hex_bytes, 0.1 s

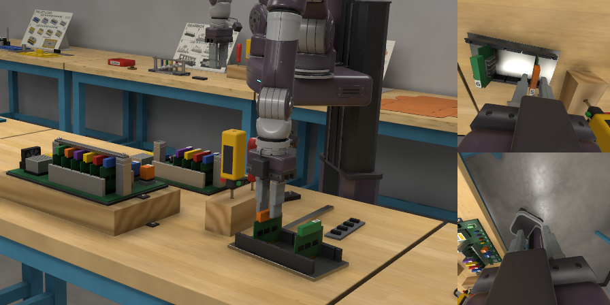R -25 286 2371, 0 100 0, 60 0 80, 40. L 102 466 1386, 0 100 0, -72 0 69, 26. Base. Camera 1415, 1 24 97, 100 -4 0

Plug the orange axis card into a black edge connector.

80080080080080080093B800800800800800800B98800800800
